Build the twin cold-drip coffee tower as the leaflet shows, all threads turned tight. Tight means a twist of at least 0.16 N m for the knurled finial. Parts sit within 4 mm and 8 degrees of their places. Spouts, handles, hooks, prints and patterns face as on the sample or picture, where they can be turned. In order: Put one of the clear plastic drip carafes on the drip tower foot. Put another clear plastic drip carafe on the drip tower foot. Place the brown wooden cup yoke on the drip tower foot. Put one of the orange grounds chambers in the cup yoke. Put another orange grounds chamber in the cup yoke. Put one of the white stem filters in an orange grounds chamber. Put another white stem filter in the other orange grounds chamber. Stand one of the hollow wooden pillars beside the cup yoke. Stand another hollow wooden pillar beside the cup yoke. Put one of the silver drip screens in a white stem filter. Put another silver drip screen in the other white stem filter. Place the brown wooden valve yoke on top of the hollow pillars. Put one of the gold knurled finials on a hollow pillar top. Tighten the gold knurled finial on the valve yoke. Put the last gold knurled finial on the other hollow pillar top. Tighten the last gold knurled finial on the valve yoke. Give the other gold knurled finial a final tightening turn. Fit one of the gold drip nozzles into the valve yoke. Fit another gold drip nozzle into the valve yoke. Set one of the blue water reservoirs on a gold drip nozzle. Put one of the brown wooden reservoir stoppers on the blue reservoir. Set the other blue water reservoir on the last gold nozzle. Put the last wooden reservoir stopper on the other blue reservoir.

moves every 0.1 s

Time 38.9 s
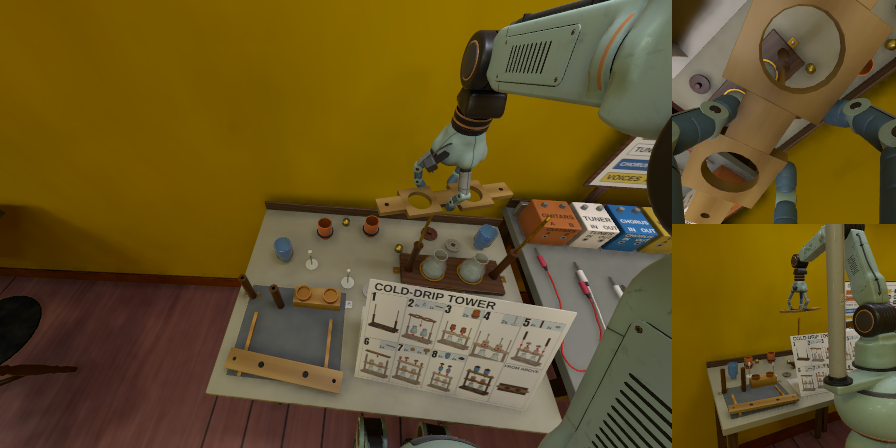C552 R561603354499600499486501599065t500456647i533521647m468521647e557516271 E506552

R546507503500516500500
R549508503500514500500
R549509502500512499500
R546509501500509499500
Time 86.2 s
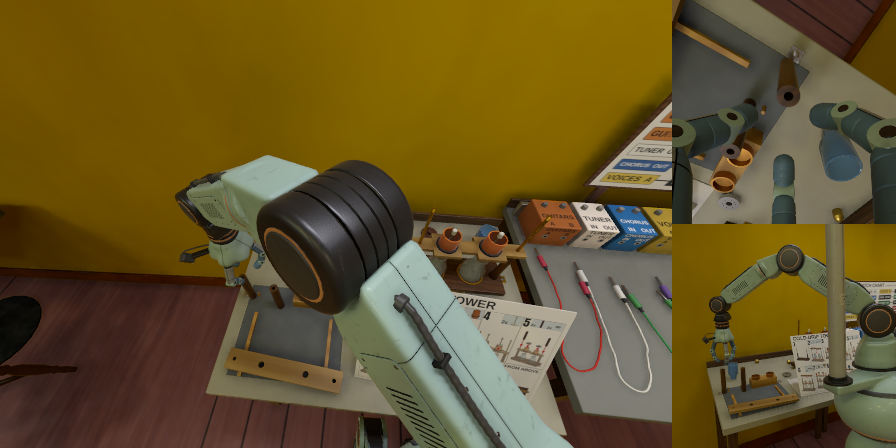C552 R445653334501600499510501599045t500469646i526515647m473515647e502547285 E506552

R491504498
R498501500
hold
hold
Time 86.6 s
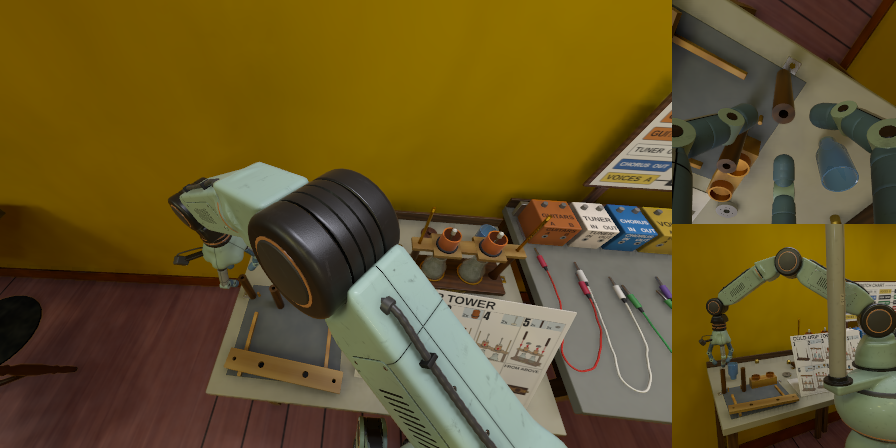C552 R442654333500600499510501599045t500469646i526515647m473515647e500549285 E506552

R500507500t500505500i495497500m504498500
R500515500
R500520500m504497500
R500522500t500505500i495497500m505497500
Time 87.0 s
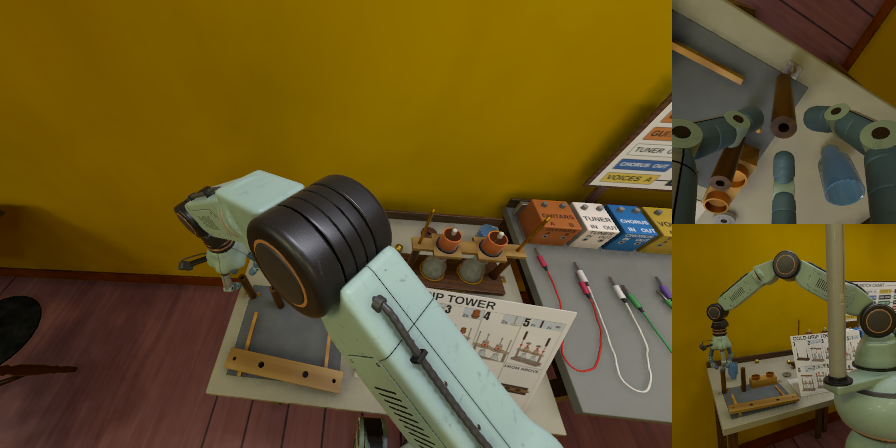C552 R442661333500600499510501599036t500474646i522512647m477513647e499552286 E506552

R500523500t500505500i495497500
R500521500m505498500
R500517500t500505500i495497500m505498500
R500512500t500505500i495497500m505497500
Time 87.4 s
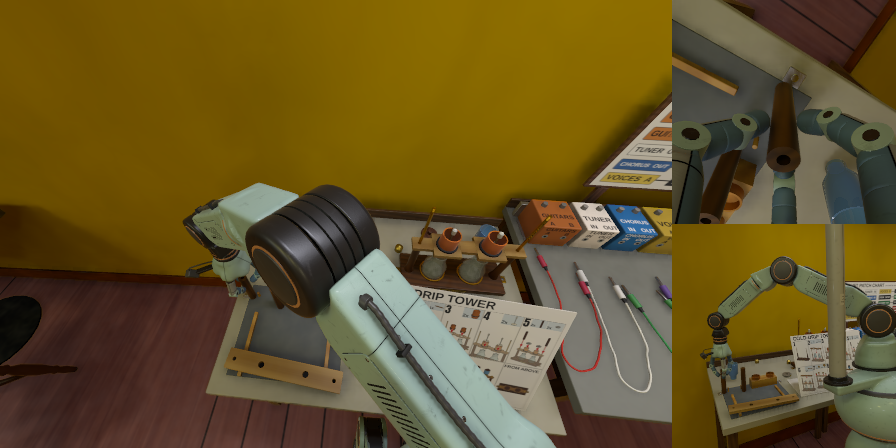C552 R442669333500600499510501599024t500480646i517509647m482511647e497557288 E506552

R500507500t500505500i495497500m505497500
Rt500505500i495497500m505497500
Rt500501500i499499499m501499499
Rt500506497i491495495m509495495
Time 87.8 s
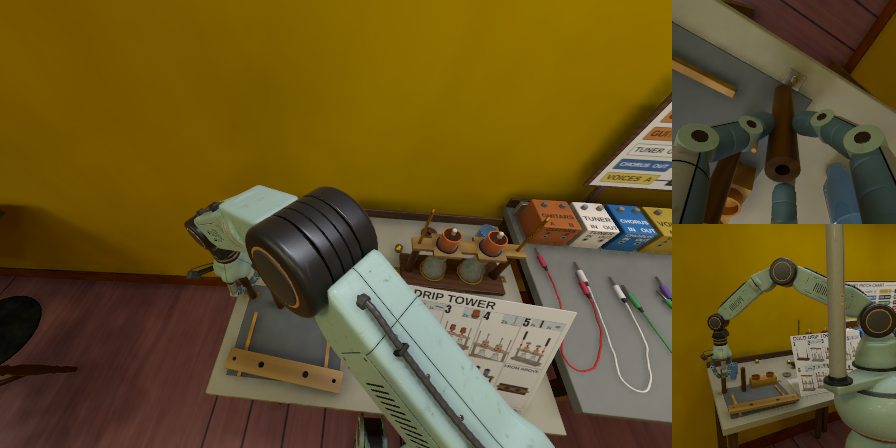C552 R442670333500600499510501599018t500483647i514508647m485509647e497558288 E506552

Rt500512493i483490489m516490489
Rt500517491i478488486m522487486
Rm521488487
Ri480489487
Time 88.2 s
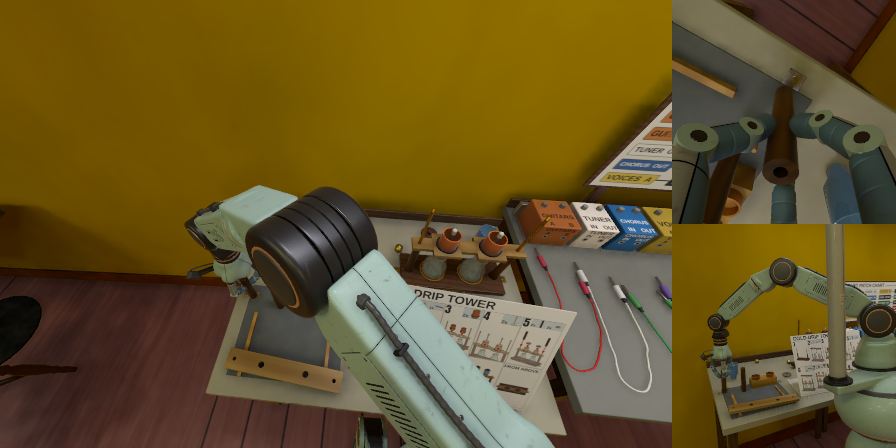C552 R442670333500600499510501599014t500485646i512506646m486508646e497558288 E506552

R500499500
R500492500
R501483500
R503477500
